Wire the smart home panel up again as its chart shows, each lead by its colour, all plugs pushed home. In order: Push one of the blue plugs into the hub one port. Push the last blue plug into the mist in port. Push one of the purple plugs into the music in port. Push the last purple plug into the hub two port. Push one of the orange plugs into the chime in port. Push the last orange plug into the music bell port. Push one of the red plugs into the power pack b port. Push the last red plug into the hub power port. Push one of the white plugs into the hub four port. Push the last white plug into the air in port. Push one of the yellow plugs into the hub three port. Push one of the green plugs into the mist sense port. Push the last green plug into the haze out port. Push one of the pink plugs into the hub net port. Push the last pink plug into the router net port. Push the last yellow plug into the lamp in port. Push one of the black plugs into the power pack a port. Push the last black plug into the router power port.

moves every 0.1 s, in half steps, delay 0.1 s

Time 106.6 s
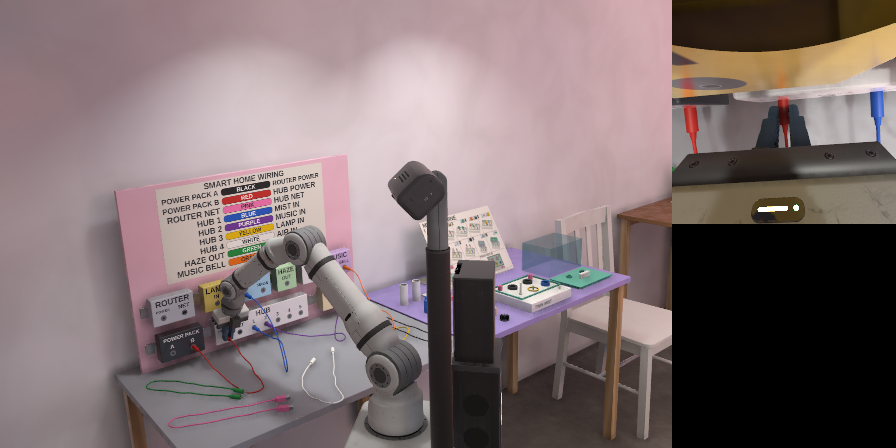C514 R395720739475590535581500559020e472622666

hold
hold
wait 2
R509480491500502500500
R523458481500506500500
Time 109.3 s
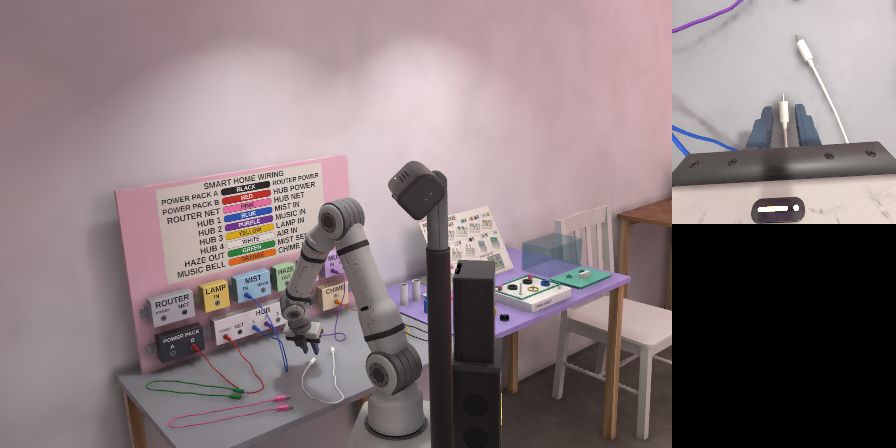C514 R467724714516587547595500468026e499600647

R500510502500502500500
R500522504
R498530504500502500500
R498530502
R500526500
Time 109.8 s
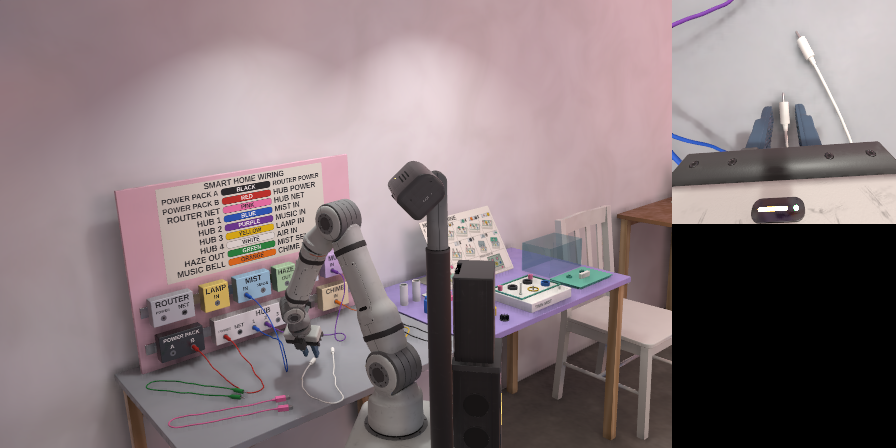C514 R467729715517587547594500467026e495602650

R502522500
R500514500
R500508500
hold
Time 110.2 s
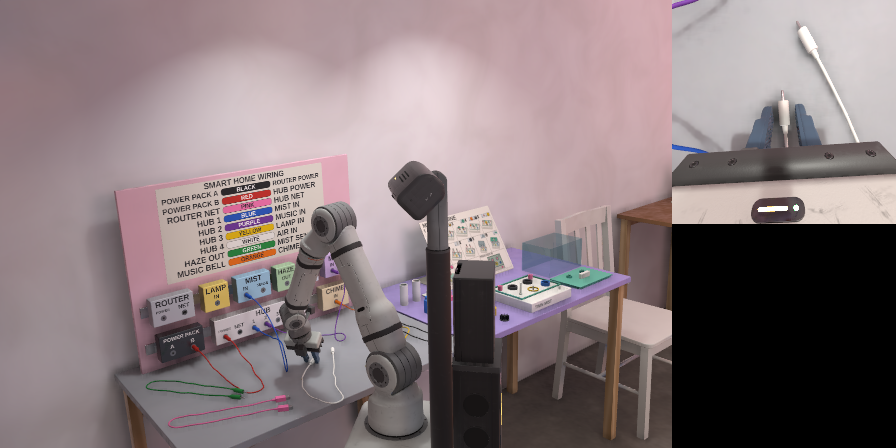C514 R467733715517587547594500467026e493604652

hold
hold
R500500500500500500474
hold
hold
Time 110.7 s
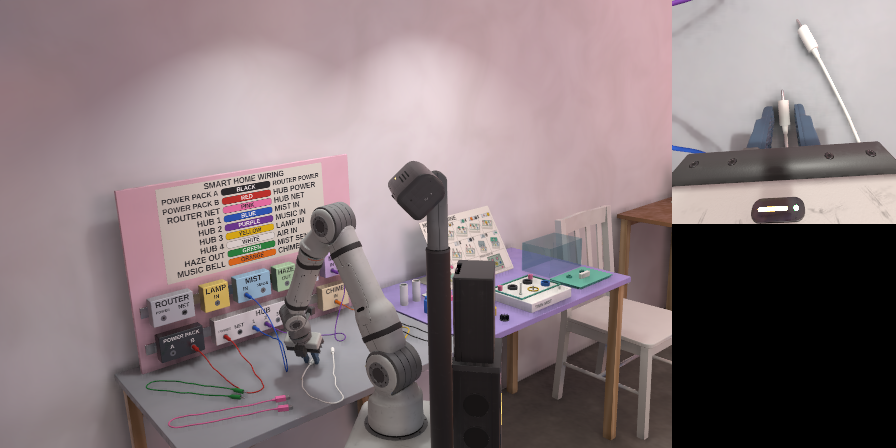C514 R467733715517587547594500467015e493604653

hold
hold
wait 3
R500474502500498500500
R499446508500492500500
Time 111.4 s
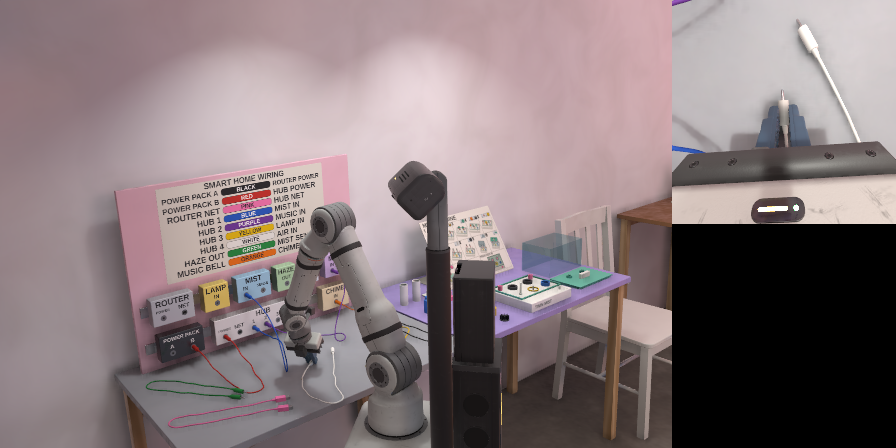C514 R467733715517587547594500467011e494603652

R496418524500480500500
R493406545500466500500
R490416563500456500500
R489434573500454500500
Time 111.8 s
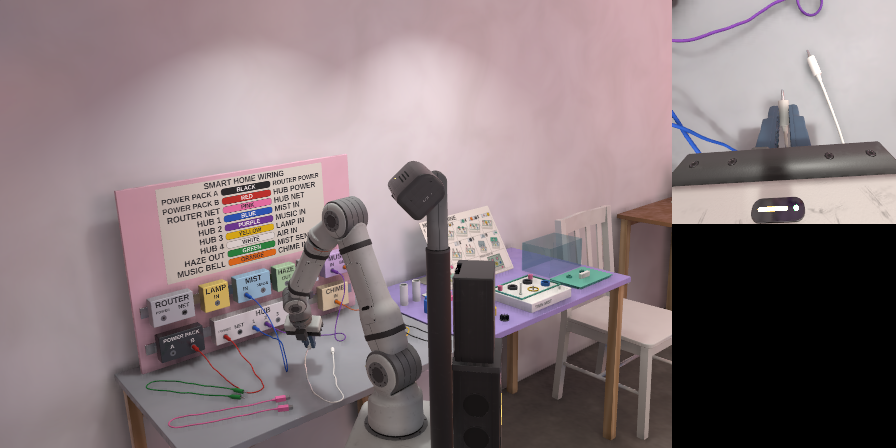C514 R466716722508587549599500484011e506598644

R485458577500454500500
R485472575502456500500
R485486571502460500500
R484492567502464500500
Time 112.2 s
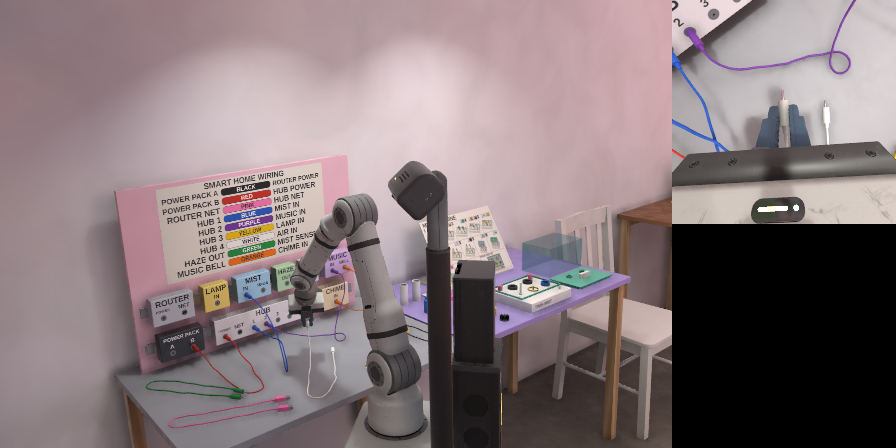C514 R464708737492587549599500516011e508598649

R484500563500466500500
R482504561500468500500
R478512566500468500500
R476522568502468500500
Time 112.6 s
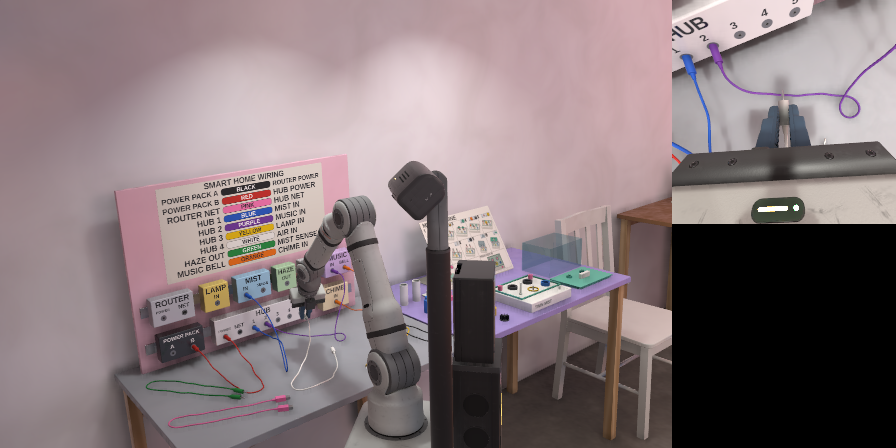C514 R460708750481587546592500538011e506603659

R469538574502468500500
R463548575500470500500
R468546560500480500500
R478534537
